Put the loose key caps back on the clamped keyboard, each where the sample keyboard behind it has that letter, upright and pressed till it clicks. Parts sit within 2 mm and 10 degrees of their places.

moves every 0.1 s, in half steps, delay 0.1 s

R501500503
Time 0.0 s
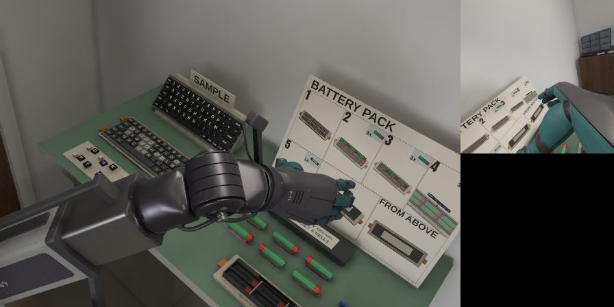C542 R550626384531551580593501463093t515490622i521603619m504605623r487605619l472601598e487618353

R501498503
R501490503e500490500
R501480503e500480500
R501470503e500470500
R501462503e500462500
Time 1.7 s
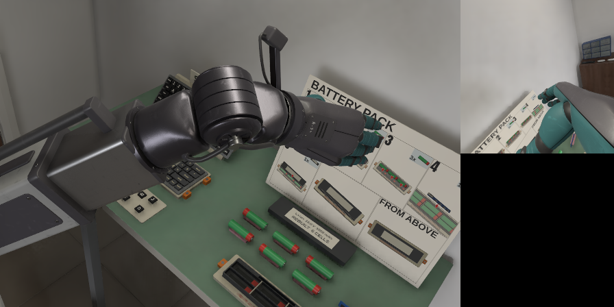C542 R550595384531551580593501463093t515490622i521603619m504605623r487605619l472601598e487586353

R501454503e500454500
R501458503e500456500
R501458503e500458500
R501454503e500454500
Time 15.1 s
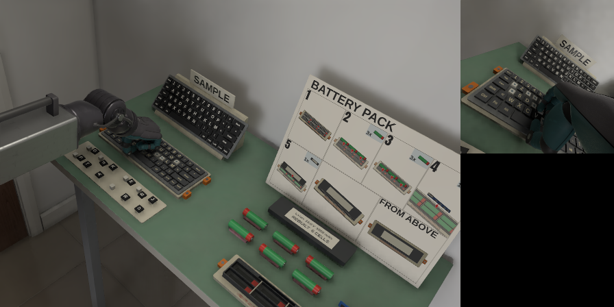C542 R464703471495600504569501573005t517530604i518564605m506536587r491531579l482532570e436648426

R501496498496500505500
R499490497487498512500
R496488494484498516500
R491492490486498514500
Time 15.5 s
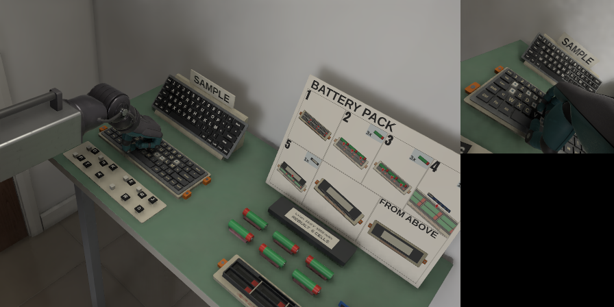C542 R463701470489599498568509573004t518531604i518564605m506536587r491531579l482532570e438646428

R493502491490500509500
R498514495
R500516500
hold
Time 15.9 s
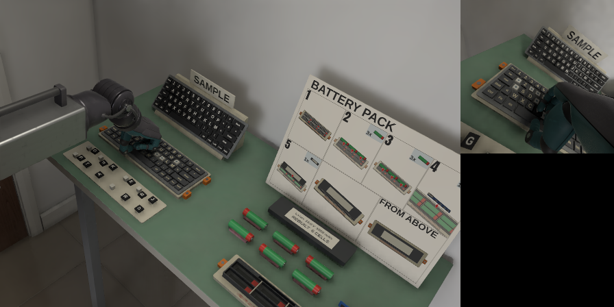C542 R461702469484598492567517572004t518531604i518563604m506536587r491531579l482532570e439645429

hold
Ri499502502
hold
R501496498i499503503
R501478498
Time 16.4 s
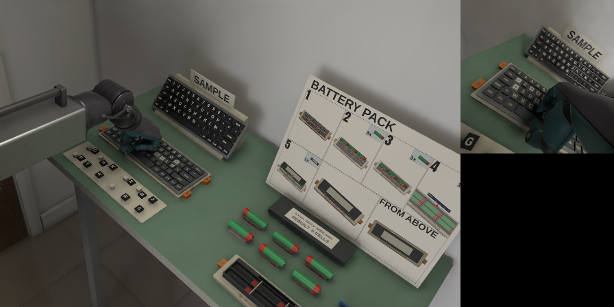C542 R461702469484598492567517572004t518531604i518563604m506536587r491531579l482532570e439645430

R490472492501498498500
R472480482501498496500i500500499
R453490471503500492500i500499499
R435494460504500489500
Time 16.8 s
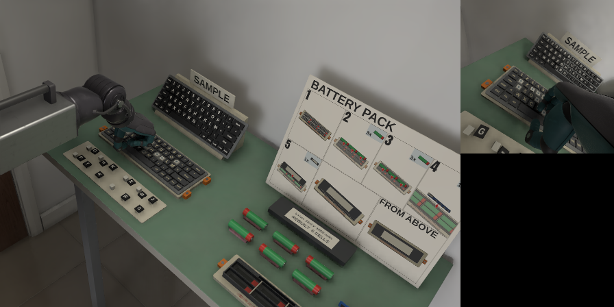C542 R457698466486599493567514573005t518531604i518565605m506536587r491531579l482532570e436641427

R427500453507500487500
R425510453507500487500
R434514458504500489500
R450514468503500492500
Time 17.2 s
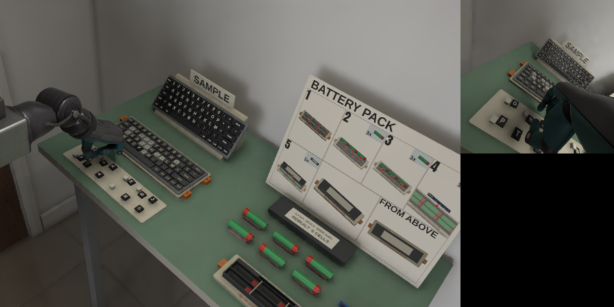C542 R441699456496600498568504573005t518531604i518565605m506536587r491531579l482532570e417643414

R471512481501500496500
R490506492
R500502500500500500500
R502500501
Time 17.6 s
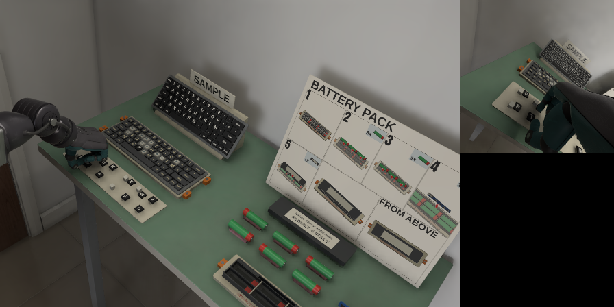C542 R436700453499600499568501573005t518531604i518565605m506536587r491531579l482532570e409645408

hold
R502506501
R499514504
R499518504
R501516503
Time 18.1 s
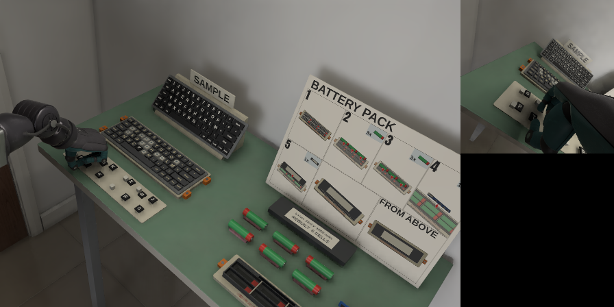C542 R435702453499600499568501573005t518531604i518565605m506536587r491531579l482532570e408646409

R502510501
hold
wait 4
R504500499
hold
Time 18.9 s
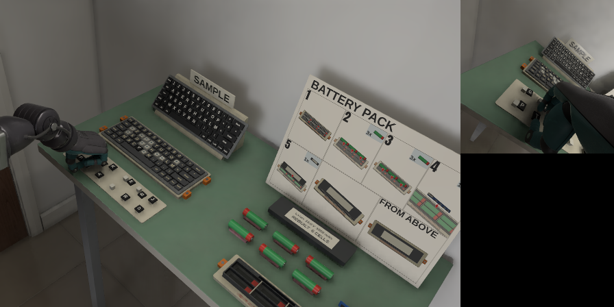C542 R435704453499600499568501573005t518531604i518565605m506536587r491531579l482532570e408648409

hold
Ri500499500
Rt500504500i501496499
Rt500505500i501495499
Ri501495499
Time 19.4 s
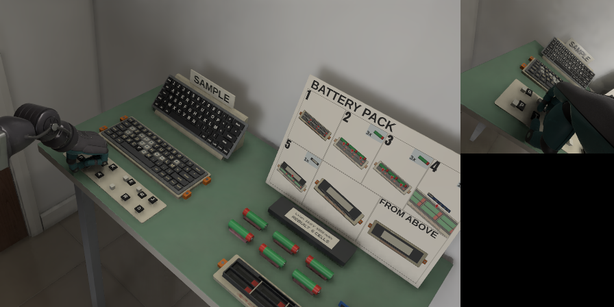C542 R436704453499600499568501573002t518533604i518562605m506536587r491531579l482532570e409648409

Ri501495499
Rt500498499i500499499
Rt500501498i500498498m500499498r500499497l501500499
Rm500498496r501499496l501499497
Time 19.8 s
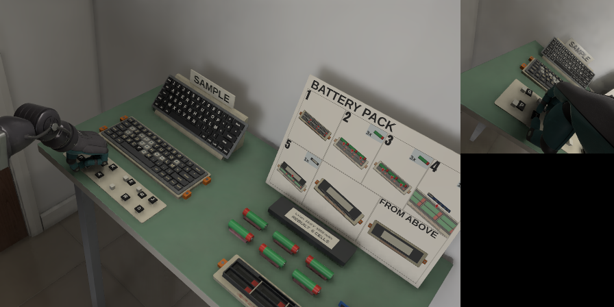C542 R436704453499600499568501573000t518534604i519559604m506536587r491531579l482532570e409648409

R502498501t500503499i500497499m500498496l502499496
R500488500m500498496r500499496l502499496
R501478498m501498496r500499496l501500497
R514480507i501496498m501499496r500499496l501500497
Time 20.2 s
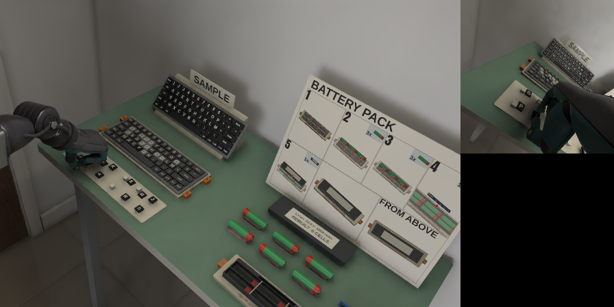C542 R435702453499600499568501573000t518535604i519559604m506534582r492530574l483531565e408647409

R533488520501500503500m500499496r500499496
R554490534r500499496l500500498
R569490545503500503500m500500497
R577494552
